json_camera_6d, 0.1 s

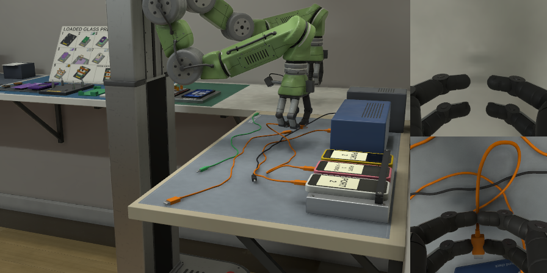R 238 -21 1396, 0 97 24, 57 -19 80, 0, tips 19 -8 130, 18 6 131, -18 12 129, -18 -14 130. L 404 -190 1931, 2 96 26, 37 -25 90, 18, tips 18 16 130, 18 -17 130, -18 -17 130, -18 17 130. Base. Camera 1251, -2 -96 -26
{"right": {"position": [0.238, -0.021, 1.396], "rotation": [-0.821, -0.136, 0.555, 0.572, -0.192, 0.798], "gripper": 0.000, "thumb": [0.019, -0.008, 0.130], "index": [0.018, 0.006, 0.131], "middle": [-0.018, 0.012, 0.129], "ring": [-0.018, -0.014, 0.130]}, "left": {"position": [0.404, -0.190, 1.931], "rotation": [-0.929, -0.082, 0.361, 0.370, -0.249, 0.895], "gripper": 0.018, "thumb": [0.018, 0.016, 0.130], "index": [0.018, -0.017, 0.130], "middle": [-0.018, -0.017, 0.130], "ring": [-0.018, 0.017, 0.130]}, "base": [0.000, 0.000, 0.000]}

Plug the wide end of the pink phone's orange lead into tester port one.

{"right": {"position": [0.266, -0.035, 1.443], "rotation": [-0.884, -0.108, 0.455, 0.467, -0.215, 0.858], "gripper": 0.000, "thumb": [0.019, 0.007, 0.120], "index": [0.018, -0.017, 0.113], "middle": [-0.018, -0.008, 0.115], "ring": [-0.018, 0.008, 0.116]}, "left": {"position": [0.404, -0.190, 1.931], "rotation": [-0.929, -0.082, 0.361, 0.370, -0.249, 0.895], "gripper": 0.017, "thumb": [0.018, 0.016, 0.130], "index": [0.018, -0.017, 0.130], "middle": [-0.018, -0.017, 0.130], "ring": [-0.018, 0.017, 0.130]}, "base": [0.000, 0.000, 0.000]}
